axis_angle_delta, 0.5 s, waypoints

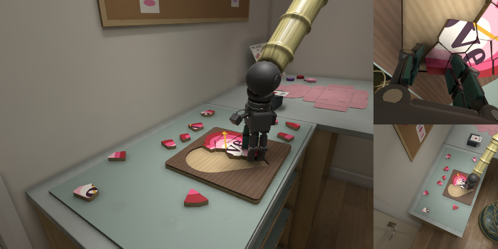R 557 -88 52, 7 -11 -99, 53 -84 13, 52. Camera 409 546 417, 47 -78 -40, -86 -50 -4

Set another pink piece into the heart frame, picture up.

position: 3.2 3.2 1.7; rotation: 0.35 0.03 -0.94 1.6
